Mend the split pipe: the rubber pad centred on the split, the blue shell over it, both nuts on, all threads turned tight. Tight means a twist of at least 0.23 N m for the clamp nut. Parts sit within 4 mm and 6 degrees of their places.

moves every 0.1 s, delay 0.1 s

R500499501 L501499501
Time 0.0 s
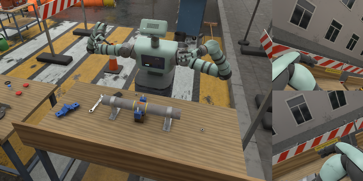C538 R444651553563537432427498432081t513490603i518589604m503590605e404694634 L561639499406529519523510597081t513510603i518411604m503411605e650689531

L502499505
L504499510
R501498502 L506498516
L509498522
L510499526
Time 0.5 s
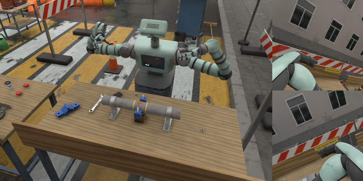C538 R444651553563537432427499432081t513490603i518589604m503590605e404694634 L563639504406528519522510597081t513510603i518411604m503411605e651690532

L510499526
L508499522
L506498517
L504498510
L502499504
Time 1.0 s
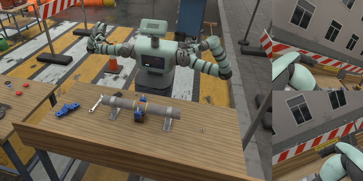C538 R444651553563537432427499432081t513490603i518589604m503590605e404694634 L568639515406528519522510597081t513510603i518411604m503411605e653693536

hold
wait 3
L500498502
L500497503
L501497503
hold
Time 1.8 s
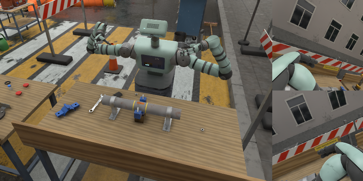C538 R444651553563537432427499432081t513490603i518589604m503590605e404694634 L568639516406529519523510597081t513510603i518411604m503411605e654692536

hold
hold
R501496501 L501496502
R501490503499500500500e501491503 L501490503499500500500e505488509
R501483504e502484507 L501483504e509478518
R501476505e503476510 L502476505e510471520
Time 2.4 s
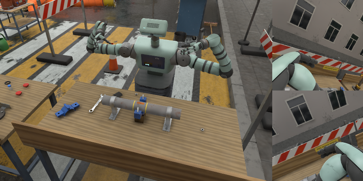C538 R444648553563537432427498432081t513490603i518589604m503590605e404692634 L568636516406529519523511597081t513510603i518411604m503411605e655690538

R501472505e503470510 L502472504e509466519
R501475502e503472509 L501475502e507469516
R500478499e503473509 L500478499e506471514
R499478499e503474509 L499478499e505471513
R500477500e503473508 L500477500e505471512
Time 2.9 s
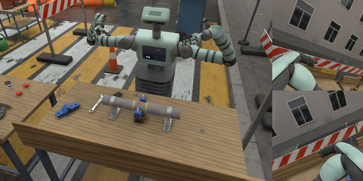C538 R445634555563537432427498432081t513490603i518589604m503590605e406677639 L568622518406529519523511597081t513510603i518411604m503411605e659672547

R500477501e503473508 L501477501e505471512
R500477501e503473508 L501478500e504471512
R500478500e503472507 L500478499e504470511
R500480499e503473507 L499479499e504470510
R500483499e503477508 L499483499e504474510
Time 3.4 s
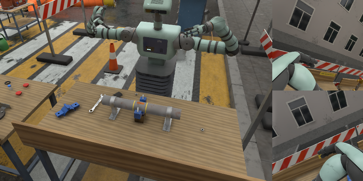C538 R445623554563537432427498432081t513490603i518589604m503590605e407662644 L568611517406529519523511597081t513510603i518411604m503411605e661656554

R499490499e502484507 L500490499e504482508
R499496499 L500497499501500500500e502491505
R500499500501500500500 L500499499
hold
hold
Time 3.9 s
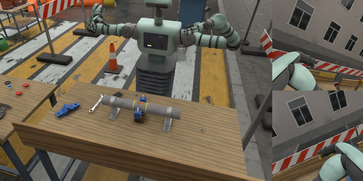C538 R444619553563537432427499432081t513490603i518589604m503590605e408655647 L568608516406529519523510597081t513510603i518411604m503411605e663647557

R501497502
B500499502
B500496511
B500491527
B500485544
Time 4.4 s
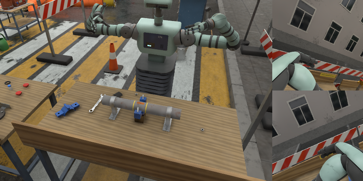C538 R446619551565537433429499430081t513490603i518589604m503590605e407655645 L570607517406528517521510597081t513510603i518411604m503411605e663647559

B501480556
B501478561
B501479560
B501482553
B501486541
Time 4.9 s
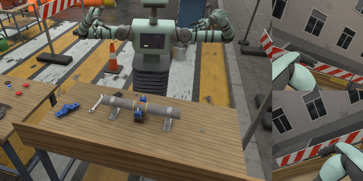C538 R450619536576537447443499418081t513490603i518589604m503590605e395655619 L579607526404529499501510599081t513510603i518411604m503411605e663647587

B500492523
hold
hold
hold
hold
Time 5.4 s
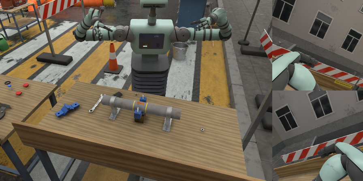C538 R455619530580537453450499413081t513490603i518589604m503590605e392655609 L584607531405528491493510599081t513510603i518411604m503411605e662647598

hold
hold
hold
hold
hold
hold
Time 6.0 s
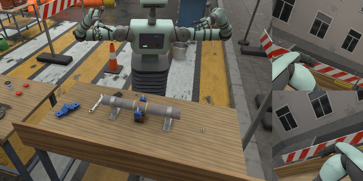C538 R454619530580537453450499413081t513490603i518589604m503590605e392655609 L583607531405529491494510599081t513510603i518411604m503411605e662647598

Ri498500500m500490501
Ri497500500m500463490
Ri496500500m501450470
Ri497500500m502461461
Ri498500500m502481469
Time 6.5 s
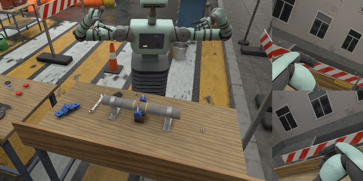C538 R454619530580537453450499413065t513490603i514589604m504546588e392655609 L583607531405529491494510599081t513510603i518411604m503411605e662647598

hold
Rm500498494
Rm500500496
hold
R502498502499498499500
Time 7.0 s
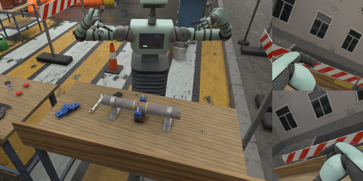C538 R454619530580537453450499413061t513489603i513589604m505536563e392655609 L583607531405529491494510599081t513510603i518411604m503411605e662647598

R507497503499496498500
R512495505498493497500e500501498
R516492507496489495500e500503499
R519489509495486492500e500506498
R522486512494483489500e501508495
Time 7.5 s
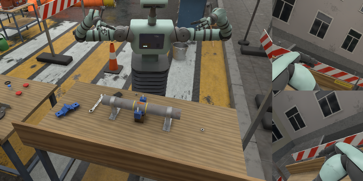C538 R461616532588530463462498407061t513489603i513589604m505537563e392656608 L583607531405529491494510599081t513510603i518411604m503411605e662647598

R523481515493481486500e501509493
R523476518492480482500e501510493
R519471520491480478500e502511492
R513465522491480474500e503511490
R505460521492481469500e503513488
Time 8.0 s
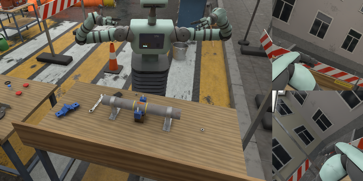C538 R473603542600495496495490401061t513489603i513589604m505537563e393660605 L583607531405529491494510599081t513510603i518411604m503411605e662647598

R495456518493483465500e504512486
R483456512496486461500e504513486
R471460502500489457500e505513485
R461468490505492455500e506514483
R455479477512496456500e507513482
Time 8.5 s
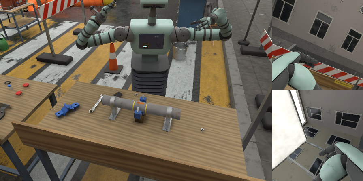C538 R463579548571432521510480403061t513489603i513589604m505537563e395666598 L583607531405529491494510599081t513510603i518411604m503411605e662647598

R454493464519499457500e508511481
R458510452526502460500e508510481
R467529444533504466500e509509480
R479546441539504473500e510508479
R494560444544503481500e510506479
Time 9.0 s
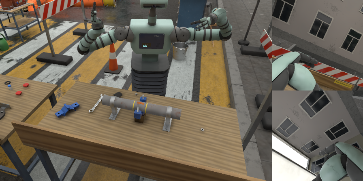C538 R440584522507402480505521402061t513489603i513589604m505537563e399672588 L583607531405529491493510599081t513510603i518411604m503411605e662647598

R508572451547500489500e510505481
R518581461549496494500e509504484
R523589471550492494500e507503489
R524594483550489491500e504503495
R522595497549489488500e502505499
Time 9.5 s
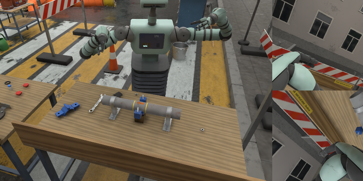C538 R445624498496446416516583446061t513489603i513589604m505537563e405677579 L583607531405529491493510599081t513510603i518411604m503411605e662647598

R520592510549491485500e500505503
R517586521548493482500e499504506
R514576530547497480500e498504508
R512567537546500480500e497505510
R511555540543502481500e497504511
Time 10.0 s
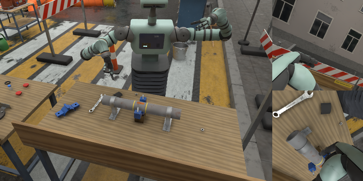C538 R457680506508540409548579539061t513489603i513589604m505537563e405681582 L583607531405529491494510599081t513510603i518411604m503411605e662647598

R509543541540504483500e497504510
R507532539536504486500e498503509
R506523535532504488500e498503508
R505516531527503490500e499502507
R504511526522502492500e499502506
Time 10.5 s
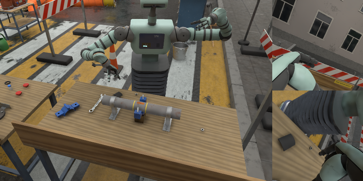C538 R461700527520583447566528569061t513489603i513589604m505537563e403683588 L583607531405529491494510599081t513510603i518411604m503411605e662647598

R503506520518502494500e499501504
R502504515513502495500e500502502
R501501509508501497500e500501501
R501499504
hold
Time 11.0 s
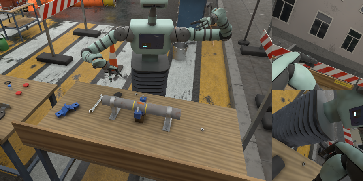C538 R463705537528592474570499571061t513489603i513589604m505537563e403684591 L583607531405529491494510599081t513510603i518411604m503411605e662647598

R500499501
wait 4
R500497502
hold
hold
R500500501
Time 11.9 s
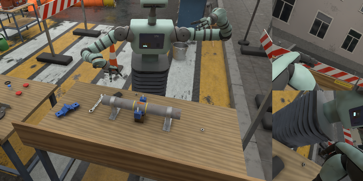C538 R463705538528592474570499571061t513489603i513589604m505537563e403684591 L583607531405529491494510599081t513510603i518411604m503411605e662647598

R499504501t500506501i500494501
R499510501t500511501i500490501
R500517501t500514503i500486503m500500499
R500524501t500502500i500498500m500500499
R500529501t500503500i500495500
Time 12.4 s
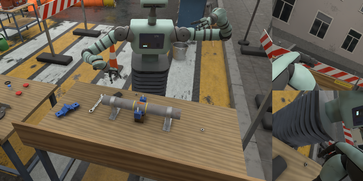C538 R463710538528592474570499571047t513499605i513579606m505537562e404687592 L583607531405529491494510599081t513510603i518411604m503411605e662647598

R500532501500501500500t501519500i501480499m500500498
R500530501t500499499i500501499m500500501
R500525502500500500500t500496499m500500501e510518506
R500518502i499512499e509514504
R499512501
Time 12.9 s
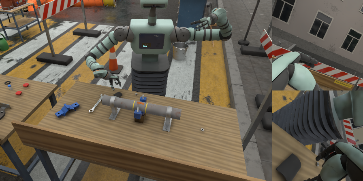C538 R463726538529592474570498571038t513504605i513574606m505537562e409697596 L583607531405529491494510599081t513510603i518411604m503411605e662647598

R499505501
R500501501
hold
hold
R500502501
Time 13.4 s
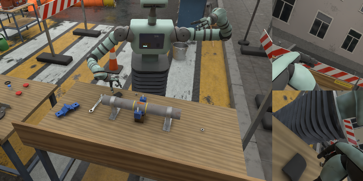C538 R463730538529592474570498571046t513499604i513578605m505537562e410699597 L583607531405529491494510599081t513510603i518411604m503411605e662647598

R500507501
R500512502
R500515502
R500514501
R500511501
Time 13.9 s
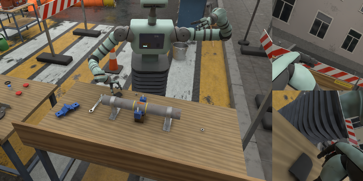C538 R463736538529592474570498571046t513499604i513578605m505537562e412702598 L583607531405529491494510599081t513510603i518411604m503411605e662647598

R500509501
R500506501
R500503501
hold
hold
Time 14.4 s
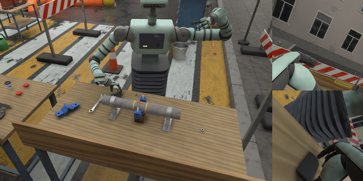C538 R464740538529592474570498571046t513499604i513578605m505537562e414705599 L583607531405529491494510599081t513510603i518411604m503411605e662647598

Rt500504500i500496500
Rt500506500i500494500
Ri500494500
Rt500505500i500494500
Rt500504500i500494500
Rt500504500i500494500
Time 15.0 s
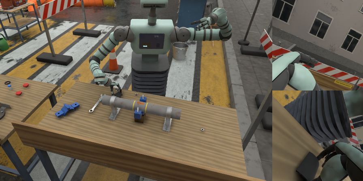C538 R464740538529592474570498571037t513505604i513572605m505537562e414705599 L583607531405529491494510599081t513510603i518411604m503411605e662647598

Rt500501500i500498500
Rt500502500i500497500m500500499
Ri500498500m500500498
Rt500504500i500497500
Rm500500498
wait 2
R500492501
R500484500500501500500
R504477494500505500500
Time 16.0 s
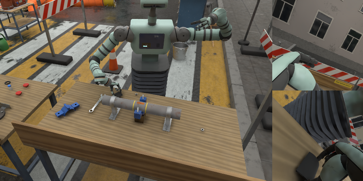C538 R464739538529592474570498571034t513506604i512570605m505537560e414704599 L583607531405529491494510599081t513510603i518411604m503411605e662647598

R509472488500510500500e499496489
R515468480500514500500e503497482
R521466472500516500500e506496474
R525464466500517500500e509494468
R526465463500518500500e512494465
